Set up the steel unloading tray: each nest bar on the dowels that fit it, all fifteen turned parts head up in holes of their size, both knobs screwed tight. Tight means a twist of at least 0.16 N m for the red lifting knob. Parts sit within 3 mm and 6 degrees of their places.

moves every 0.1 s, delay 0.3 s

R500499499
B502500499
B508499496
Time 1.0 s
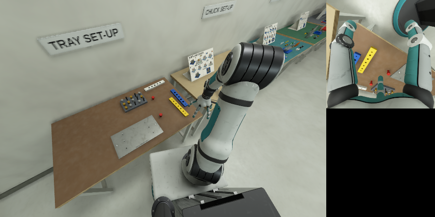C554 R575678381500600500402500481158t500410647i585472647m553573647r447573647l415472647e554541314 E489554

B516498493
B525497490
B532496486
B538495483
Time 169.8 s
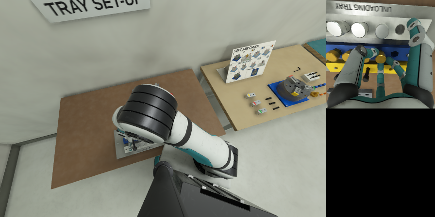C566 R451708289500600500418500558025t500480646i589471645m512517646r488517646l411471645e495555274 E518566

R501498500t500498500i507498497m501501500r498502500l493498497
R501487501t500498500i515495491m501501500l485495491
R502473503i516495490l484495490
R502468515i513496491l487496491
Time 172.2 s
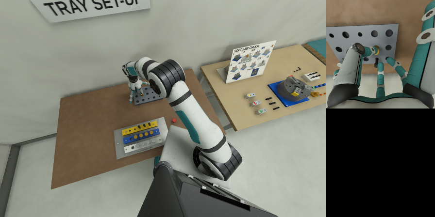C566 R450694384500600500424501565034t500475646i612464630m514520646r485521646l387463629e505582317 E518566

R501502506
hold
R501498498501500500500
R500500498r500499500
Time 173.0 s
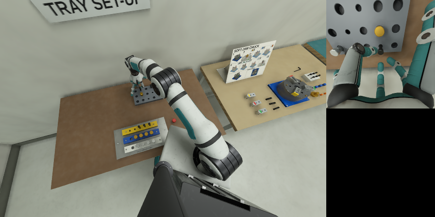C566 R450697397500600500425500566034t500475646i612464630m514520646r485521646l387463629e505592321 E518566

R501500499t500505501m497496501r503496501l499500500
Rt500509500m495493500r505493500
R501500498t500505500m497495500r503496500
R501500498t500505500m496495500r503496500
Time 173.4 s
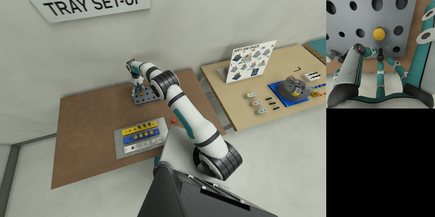C566 R450704396500600500425500566030t500477647i612464630m514519647r487518646l388464629e504596322 E518566

Rt500508496i499500501m495493496r505494496l501500501
R501497499t500517490i496501504m490487491r510487491l503501503
R501488499t500520487i494502505m489485488r512484488l506502505
R500476498t500517489i494502505m491487490r510487490l508502506
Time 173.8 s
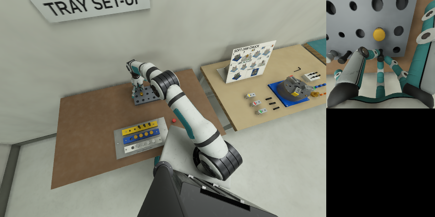C566 R450705396500600500425500566016t500484647i612464630m509513647r490513647l388464630e504596322 E518566

R500467489501499500500t500516490i494502505m491488491r509488491l506502505
R500464476500497500500t500515490i494502505l506502505
R499473461500496500500i494502504m492489492l506502504
R499489450500496500500i494502504l504501503
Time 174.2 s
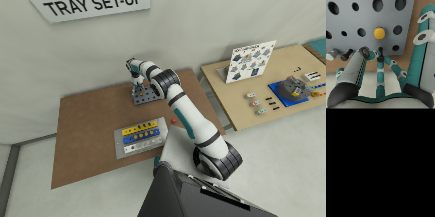C566 R450699396500600500425500566012t500486646i606466635m508511646r492512646l395466636e505589320 E518566

R499498445500496500500t500516490i494502504m491488491r509487491l502501502
R499499445499496499500t500517489i493502504l503501502
R499498444499496499500m490487490r509486490l501500500
R499499444500496500500
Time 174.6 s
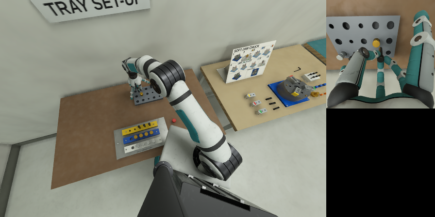C566 R449691381500600501422499562012t500486645i600468640m509511646r492512646l400468640e505575313 E518566

R499499444500496500500i497501501l502500501
R499498444499496500500i497501501r510486490l505502503
R499498445499495500500i497501501
R499499445499495500500
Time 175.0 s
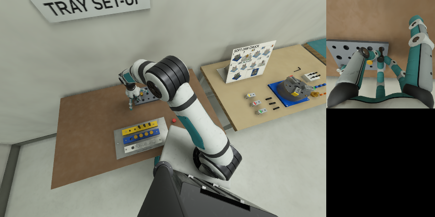C566 R449691358500600501418499558012t500486645i593470643m508511646r492511646l402468641e505562302 E518566

R499499445499496500500
R499499445500496500500
R499500445500496500500
R499502447499496500500
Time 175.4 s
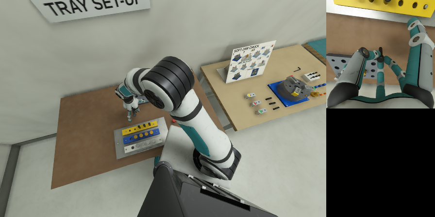C566 R448691331500600500414500551012t500486645i590471645m508511646r492511646l407470644e505553288 E518566

R499510460499497500500
R500520477499498500500
R501517491
R501507498500499500500
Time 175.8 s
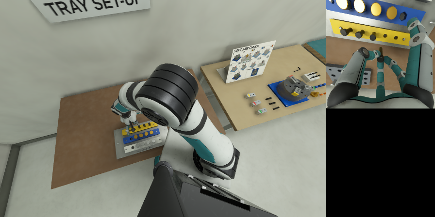C566 R447691311500600501412500547012t500486645i589471645m508511646r492511646l407470644e504549280 E518566

hold
hold
hold
R501500500
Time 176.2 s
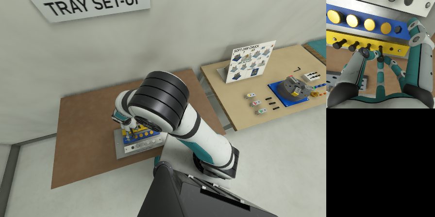C566 R447697304500600500411500545012t500486645i589471645m508511646r492511646l407470644e500552279 E518566

R501502500
R501504500
R501504500
R500504500500500501500
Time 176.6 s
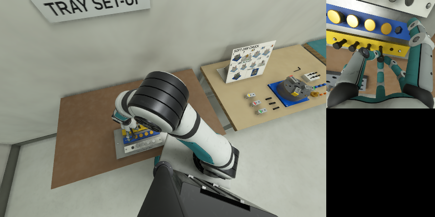C566 R447698304500600500410500545012t500486645i589471645m508511646r492511646l407470644e500552279 E518566

R500504499
R501504499
R502504500
R501504500
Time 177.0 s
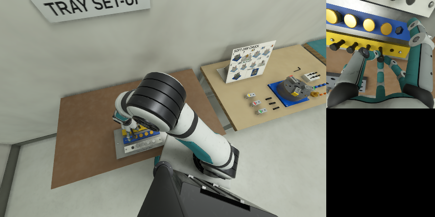C566 R446700304500600500410500544012t500486645i589471645m508511646r492511646l407470644e499553279 E518566

R501504500
R501504500
R501504500t500515491m492489492r508488491l501500500
Rt500506497m497495497r504495497
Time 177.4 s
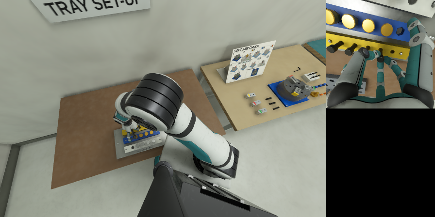C566 R447702304500600500410500545012t500486645i589471645m508511646r492511646l407470644e498554280 E518566

R501501499t500499500m500501500r500501500l499500500
Rl499500500
R501500499m500501500r499500500
R501500500t500500499r500500499
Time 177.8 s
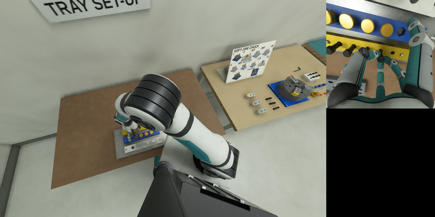C566 R447704304500600500410500545014t500485646i589471645m509512646r491512646l407470644e497555280 E518566

Rt500498499m501501499r499501499
Rt500495499m503503499r497504499
Rt500496500
Ri509497495m502503501r498503501l493498495
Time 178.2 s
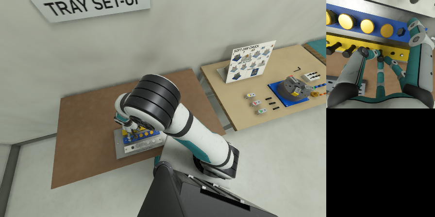C566 R446704304500600500410500545016t500484646i589471645m509513646r490513646l407470644e497556281 E518566

R501496500t500497501i516495491m502504501r498503501l487496491
R501484502500501500500t500495501i516495490m503505501r497504501l485495489
R502474509500504500500i513496490l488496491
R503478525500510500500i509497493l492497494
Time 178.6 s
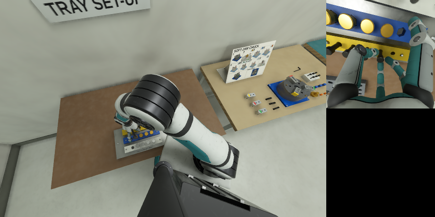C566 R447704304500600500410500545026t500479646i597468641m512517646r487517646l401468640e497555280 E518566

R505489540500515500500i506498495
R505497547499517500500l498499498
R505499548500518500500
R505499547500518500500i501500499l498499498
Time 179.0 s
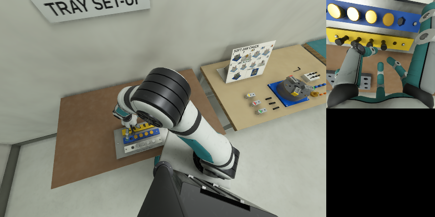C566 R447696315500600500417500556034t500475646i611464630m515521647r485520646l389464631e502552284 E518566

R505499546501518500500
R505499547501518500500
R505499547500518500500
R505500546500518500500
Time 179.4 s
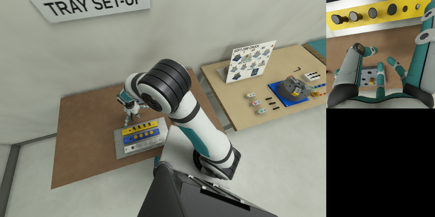C566 R449696332500600499433500574035t500475646i612464630m515521647r485520646l388464630e503555291 E518566

R505500546501518500500
R505499546501518500500
R506498546501517500500
R505499546501517500500
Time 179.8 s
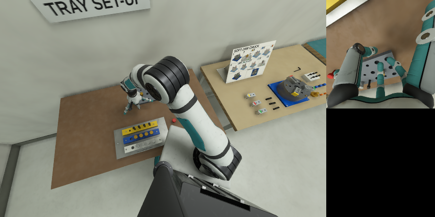C566 R451696353500600499456501590035t500475646i613464629m515521647r485520646l387463629e504562301 E518566

R505500544501517500500
R504505537500514500500
R503509527500511500500
R502507513501506500500
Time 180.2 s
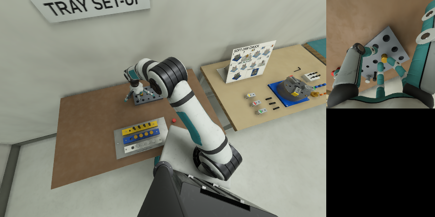C566 R453696374500600500481500598035t500475646i613464629m515521647r485520646l387463629e506570310 E518566

hold
hold
hold
hold
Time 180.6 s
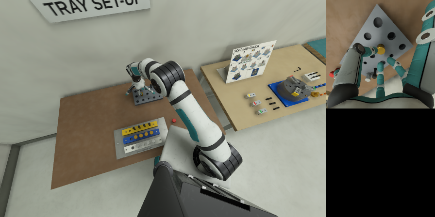C566 R454699383500600499494501600035t500475646i613464629m515521647r485520646l387463629e506579316 E518566

hold
R500498498
hold
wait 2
R501510498
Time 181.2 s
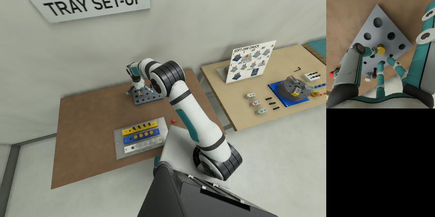C566 R454699383500600500494500600035t500475646i613464629m515521647r485520646l387463629e506579316 E518566

R501520498
R501522498
R500518499t500501500m499498500r501499500
R500510499t500504500m497496500r503496500
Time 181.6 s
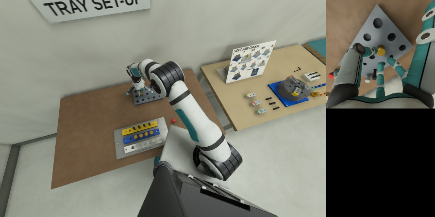C566 R454703383500600500494500600035t500475646i613464629m515521647r485520646l387463629e505582317 E518566

R501503499m497496500
R501500499t500504500m497496500r503496500
Rm499499500r501499500
R501500498t500505497i498500502m497495497r503496497l501501501
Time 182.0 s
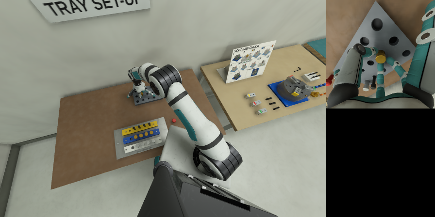C566 R454709383500600500494500600030t500477646i613464629m513518647r486518647l387463629e504585318 E518566

Rt500513493i495501505m492489493r508490493l504501503
Rt500520487i494502505m488484488r512484488l506502506
R501496499t500520487i494502505m488484488r512484489l506502505
R501486499t500521487i494502505m488483488r512484489l506502505
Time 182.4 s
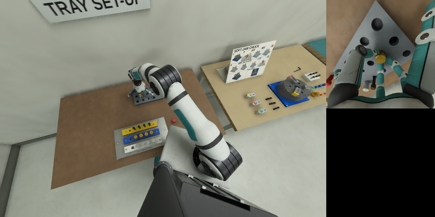C566 R454709383500600500494500600022t500481645i611464631m511516646r489516646l389464631e504585318 E518566

R500475497500499500500i494502505l506502505
R499464488500495500500i494502505l506502504
R498460476500491500500l506502504
R496466463500488500500l505502503
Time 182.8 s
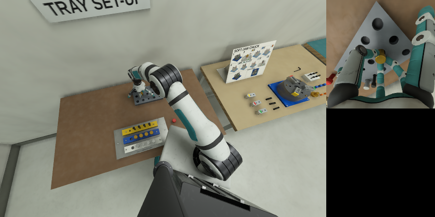C566 R454706383500600500494500600021t500482645i605466636m511515646r489515645l395466636e505584317 E518566

R495477454500487500500l506502504
R494486449500487500500
R494491447500487500500
R495495446499487500500
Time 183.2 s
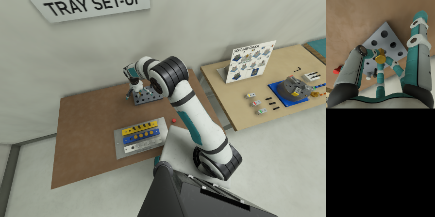C566 R452691369500600500477500597021t500482645i600468640m511515646r489515645l403468641e506566307 E518566

R495497447499487500500
R495498447499487500500
R494498446500487500500
R494498447500487500500
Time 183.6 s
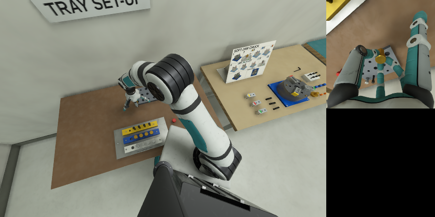C566 R449689346500600500458500591021t500482645i600468640m511515646r489515645l406470644e506557296 E518566

R494499447499487500500
R495500447499487500500
R495500447500487500500
R494502447500487500500
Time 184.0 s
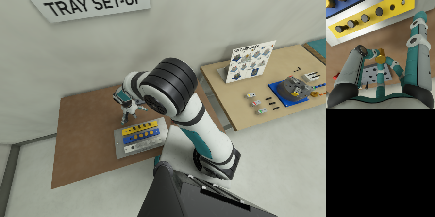C566 R446689323500600500441500581021t500482645i600468640m511515646r489515645l406470644e505551285 E518566

R494506448499487500500
R495512450499487500500
R496518455499487500500
R498523469499490500500
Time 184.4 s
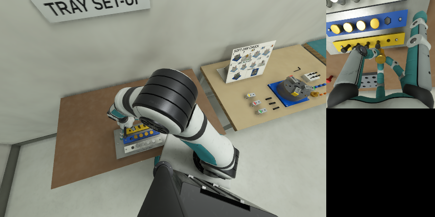C566 R443691300500600501426500568021t500482645i600468640m511515646r489515645l406470644e503548275 E518566

R499524483500493500500
R500515494
hold
R501499501499500501500
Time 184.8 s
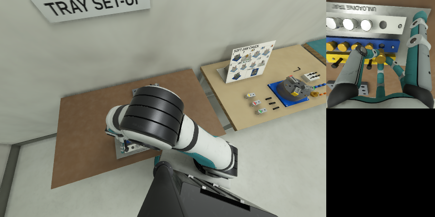C566 R442699287500600500417500556021t500482645i600468640m511515646r489515645l406470644e498551271 E518566

hold
hold
hold
hold
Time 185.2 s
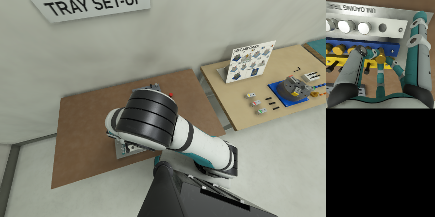C566 R441702286500600500416500555021t500482645i600468640m511515646r489515645l406470644e495553270 E518566

R502498500
R502498501
hold
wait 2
R501500500
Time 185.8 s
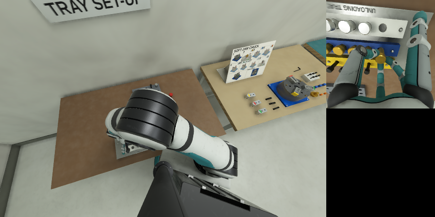C566 R442702286500600500416500555021t500482645i600468640m511515646r489515645l406470644e495553271 E518566

R501502501500501500500
R501504501500502500500
R501504500
R501504500
R501503500
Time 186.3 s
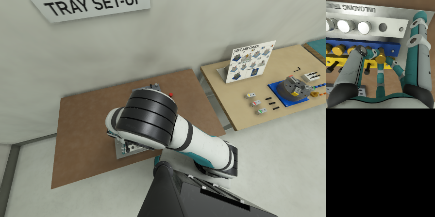C566 R442703286500600500417500556021t500482645i600468640m511515646r489515645l406470644e495554271 E518566

R501503500
R501504500
R501504500
R501504500
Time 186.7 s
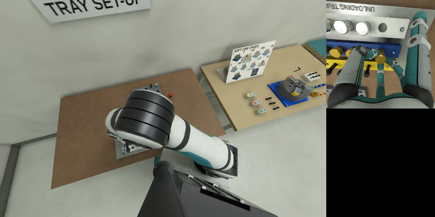C566 R442705286500600500417500556021t500482645i600468640m511515646r489515645l406470644e493555271 E518566

R501504500
R501504500
R501503500t500511495m494491495r507492495
Rt500501500m500499500r500499500
